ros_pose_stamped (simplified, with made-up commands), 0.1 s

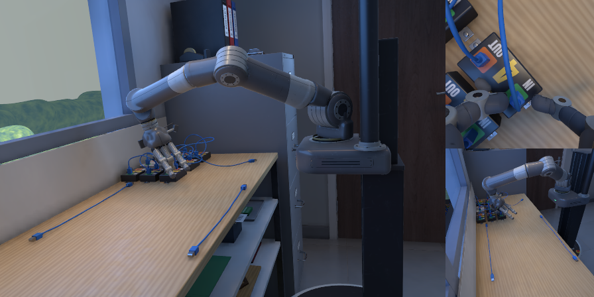R 655 104 42, -22 -15 -96, -74 67 6, 28, tips 0 -26 157, 30 122 160, 0 25 160, -30 125 157. Base. Camera -11 1330 378, 33 -92 -19, -94 -32 -9
pose: {position: {x: 0.6546, y: 0.1043, z: 0.0423}, orientation: {x: 0.407, y: -0.904, z: 0.023, w: 0.130}}
gripper: {position: 0.0277}
thumb: {thumb_x: 0.0000, thumb_y: -0.0261, thumb_z: 0.1573}
index: {index_x: 0.0303, index_y: 0.1219, index_z: 0.1595}
middle: {middle_x: 0.0000, middle_y: 0.0248, middle_z: 0.1600}
ring: {ring_x: -0.0303, ring_y: 0.1245, ring_z: 0.1569}
base: {forward: 0.0000, left: 0.0000, turn_left: 0.000}

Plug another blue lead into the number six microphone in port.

pose: {position: {x: 0.6545, y: 0.1037, z: 0.0409}, orientation: {x: 0.274, y: -0.960, z: -0.033, w: 0.053}}
gripper: {position: 0.0286}
thumb: {thumb_x: 0.0000, thumb_y: -0.0272, thumb_z: 0.1578}
index: {index_x: 0.0303, index_y: 0.1251, index_z: 0.1564}
middle: {middle_x: 0.0000, middle_y: 0.0250, middle_z: 0.1601}
ring: {ring_x: -0.0303, ring_y: 0.1241, ring_z: 0.1573}
base: {forward: 0.0001, left: 0.0000, turn_left: 0.000}
